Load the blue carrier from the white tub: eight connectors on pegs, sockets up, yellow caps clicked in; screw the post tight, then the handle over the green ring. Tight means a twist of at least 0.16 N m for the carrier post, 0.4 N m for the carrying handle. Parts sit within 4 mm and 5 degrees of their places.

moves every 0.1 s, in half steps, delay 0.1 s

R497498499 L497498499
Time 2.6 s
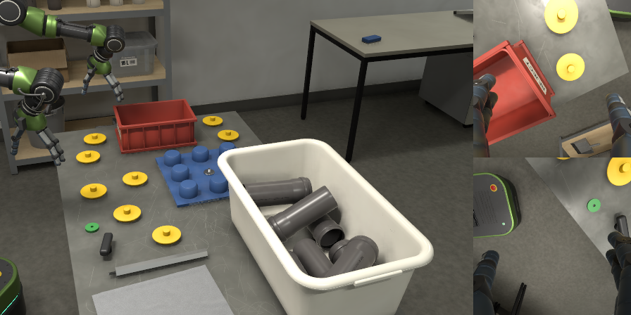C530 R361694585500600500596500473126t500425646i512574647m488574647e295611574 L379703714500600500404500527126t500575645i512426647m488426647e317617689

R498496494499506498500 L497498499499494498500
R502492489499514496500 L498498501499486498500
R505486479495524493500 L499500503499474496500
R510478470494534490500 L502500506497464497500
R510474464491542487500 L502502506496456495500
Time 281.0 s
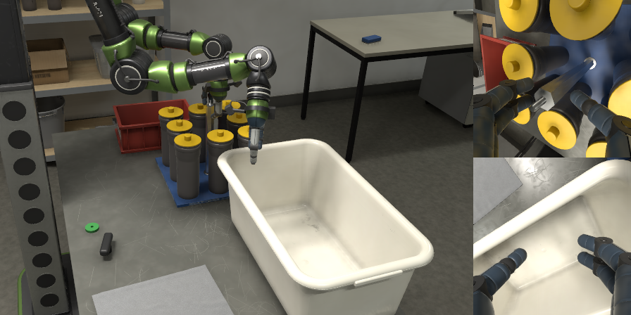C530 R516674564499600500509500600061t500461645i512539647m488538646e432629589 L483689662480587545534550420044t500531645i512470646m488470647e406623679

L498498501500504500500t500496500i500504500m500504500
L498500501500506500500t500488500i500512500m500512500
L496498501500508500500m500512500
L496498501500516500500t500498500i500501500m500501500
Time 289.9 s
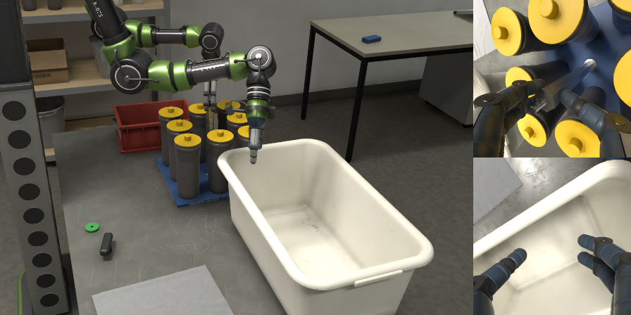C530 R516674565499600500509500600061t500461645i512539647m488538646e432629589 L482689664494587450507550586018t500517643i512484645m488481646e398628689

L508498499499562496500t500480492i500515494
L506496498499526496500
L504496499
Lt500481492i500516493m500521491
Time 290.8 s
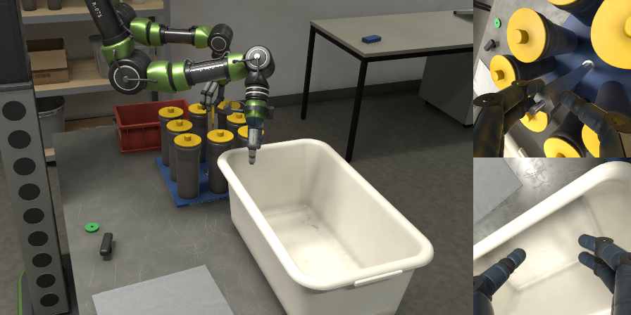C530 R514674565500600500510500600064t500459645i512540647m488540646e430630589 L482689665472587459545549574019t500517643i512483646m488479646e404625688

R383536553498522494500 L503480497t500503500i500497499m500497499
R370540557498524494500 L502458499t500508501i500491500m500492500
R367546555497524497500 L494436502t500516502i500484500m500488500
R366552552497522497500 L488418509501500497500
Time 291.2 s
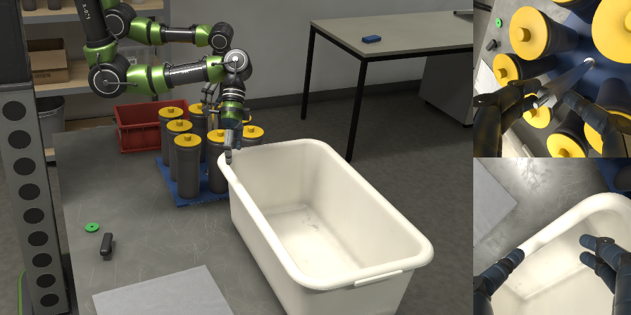C530 R499680573503600499520501598066t500458645i512541647m488541646e414634591 L483687664473587459547549573029t500522643i512478646m488476646e404625688

R369560548497522499500 L470416522504504494500t500509501i500491500
R372570545497520499500 L444424543511506489500i500497500
R377578541497520499500 L414446561516510485500
R380586538497520499500 L395468573520512484500
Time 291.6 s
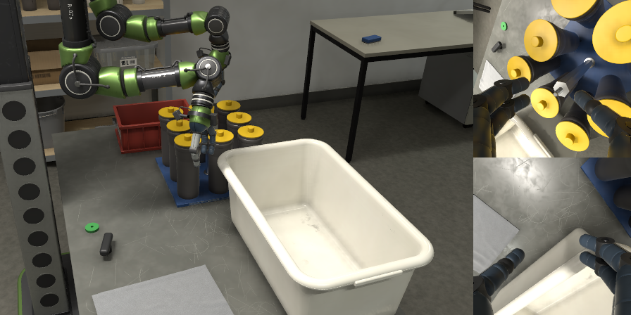C530 R478689580504600496532502595066t500458645i512541647m488541646e395635590 L480674667475589461549546574053t500536645i512465646m488466647e400627689

R382590533497520499500 L385486579521512483500
R384594527498518501500 L382500582521512483500
R385596523501518502500 L382506582521512481500
R385596519501518502500 L381510580523512482500
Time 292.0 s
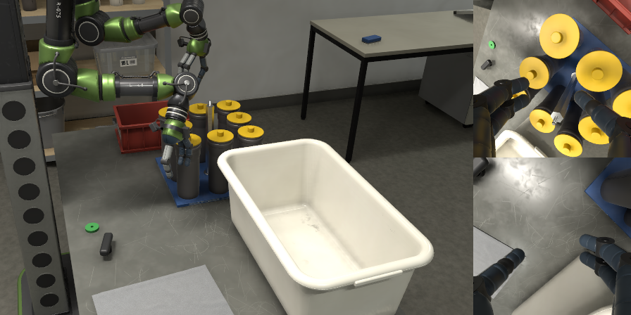C530 R459703586505600494542504590066t500458645i512541647m488541646e381633587 L463671679482594472558533575054t500536645i512465646m488466646e380633692

R382592511501518502500 L381510580523512482500
R379590504501518502500 L380510578523512482500
R376584496503520503500 L381510576523512482500
R372580489505520502500 L382508573524512484500
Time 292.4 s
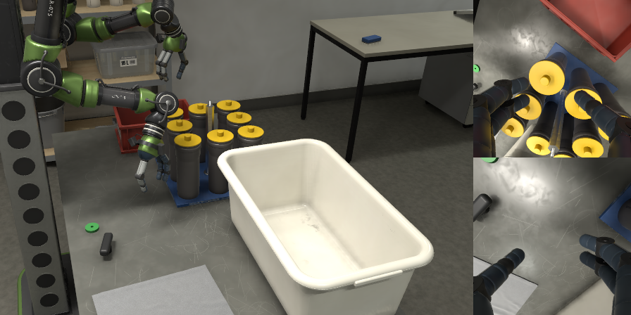C530 R441719588503600493551504586066t500458645i512541647m488541646e373630582 L445672692490598485565518574054t500536645i512465646m488466646e355635695

R370576486507520502500 L392504565523510487500
R368572480507520502500 L409502554519508488500
R369568477507522502500 L436500540514506492500
R368564476507522502500 L464502523
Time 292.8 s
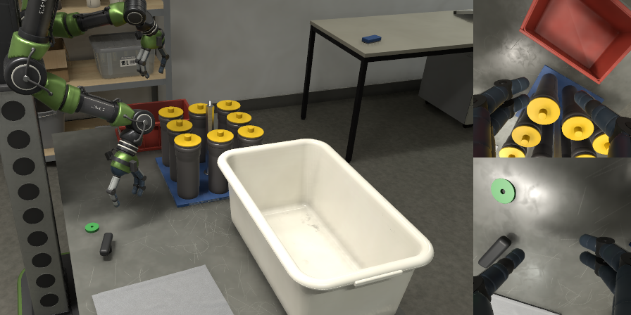C530 R418733586501600496561502579066t500458645i512541647m488541646e363626576 L426674705499600498571502571054t500536645i512465646m488466646e328629695

R380556478507520502500
R398546481507516502500
R427530488504512500500 L500500500
R457516493
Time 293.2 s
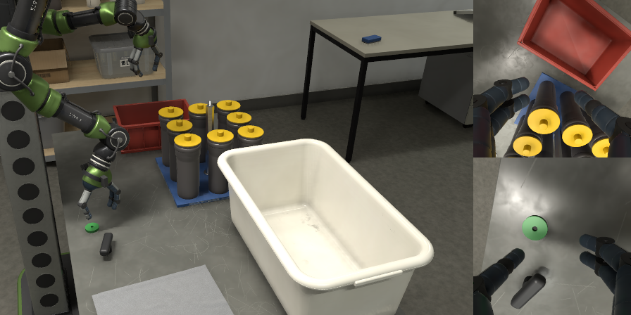C530 R401741583501600499569500573066t500458645i512541647m488541646e358623573 L423674707500600501571499570054t500536645i512465646m488466646e325627695

hold
R493502498
R498500501501500502500
R500500500
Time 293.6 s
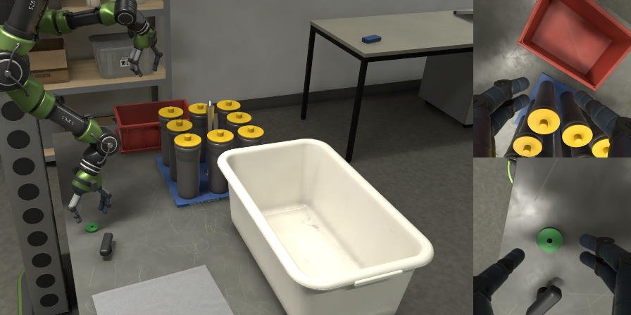C530 R396743582501600500571500570066t500458645i512541647m488541646e357622570 L423674707500600501571500570054t500536645i512465646m488466646e325627695

hold
hold
hold
hold
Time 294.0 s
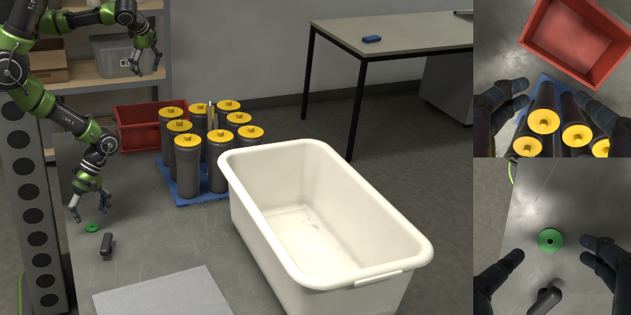C530 R396743582500600500571500570066t500458645i512541647m488541646e357622572 L423674707500600501571500570054t500536645i512465646m488466646e325627695

hold
L502500499
R502500499 L504502499
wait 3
R502524493t500503500i500498500m500497500
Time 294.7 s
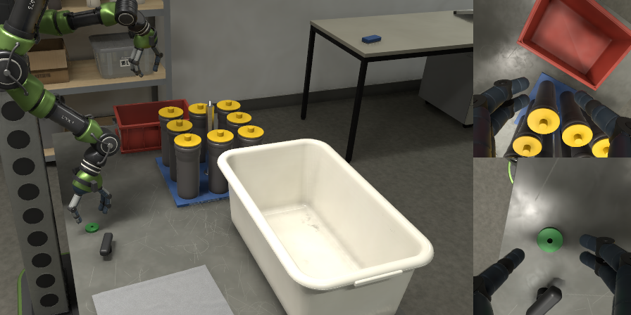C530 R396743582500600500571500571066t500458645i512541647m488541646e356622573 L424674706500600501571500570054t500536645i512465646m488466646e326628695

R501546487t500505500i500495500m500495500
R499560487
R499558492t500505500i500495500m500495500
R499540496t500502500i500498500m500498500
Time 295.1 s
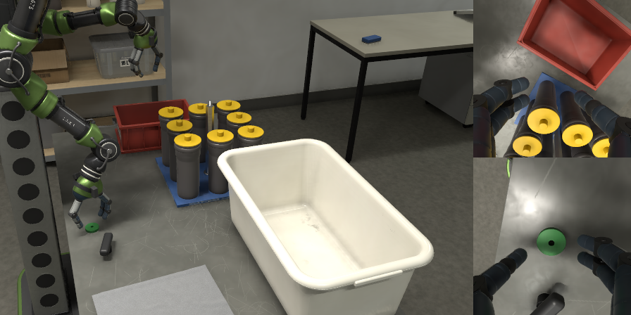C530 R396749581500600500571500570059t500462645i512537647m488537646e358624581 L423674706500600501571499570054t500536645i512465646m488466646e326628695

Rt500511499i500492499m500492499
R501508497t500503500i500497500m500497500
Rt500512498i500490499m500491499
Rt500497501i500500501m500501501
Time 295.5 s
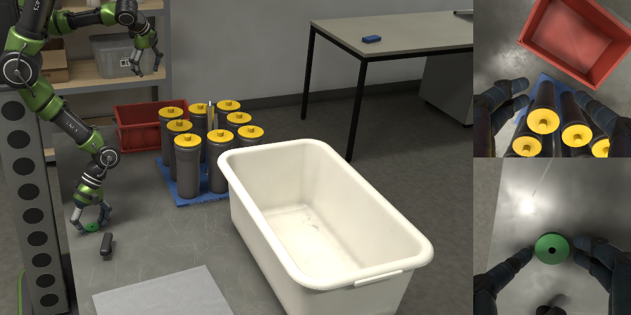C530 R396753580500600500571500571046t500469645i512533646m488532646e361626584 L424674707500600501571500570054t500536645i512465646m488466646e326628695

Rt500496501m500502501
Rt500504502i500494501m500494501
Rt500511501i500489501m500489501
R499506498i500488500m500488500
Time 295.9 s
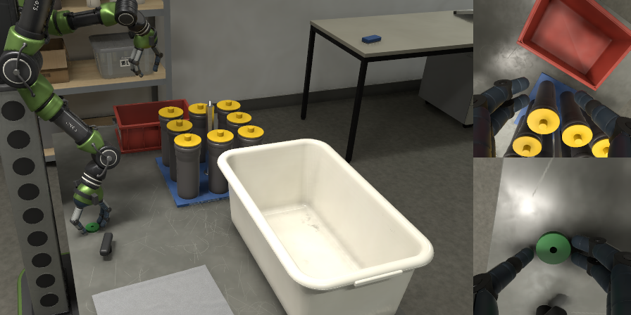C530 R396753580500600500571500570044t500469645i512531647m488530646e361626584 L423674707500600501571500570054t500536645i512465646m488466646e326628695

Rt500505500i500492500m500497500
Rt500502499i500498499m500500499
Rt500502498 L502500499
Ri500499499
